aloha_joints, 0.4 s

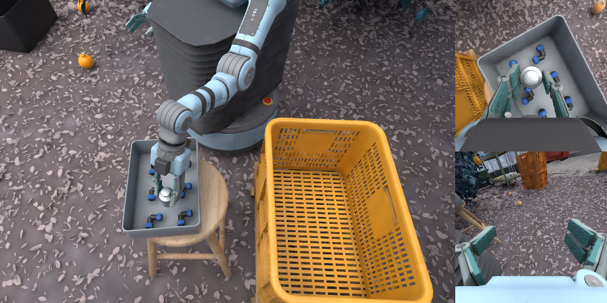R joints -61 38 106 -142 -31 6, 214 -338 486, 95 13 -29, 6 -97 -23, 120. L joints 48 15 58 5 -83 13, 596 360 552, 40 14 -90, 36 -93 1, 41. Torso joints 14. Camera 700 678 1247, -38 -36 -85, -71 71 1
[0.844, 0.261, 1.018, 0.093, -1.441, 0.224, 0.34, -1.056, 0.658, 1.845, -2.475, -0.535, 0.096, 1.00, 0.014]

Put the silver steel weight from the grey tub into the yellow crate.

[0.811, 0.431, 1.310, 0.193, -1.733, 0.330, 0.26, -1.056, 0.657, 1.843, -2.478, -0.536, 0.099, 1.00, 0.015]
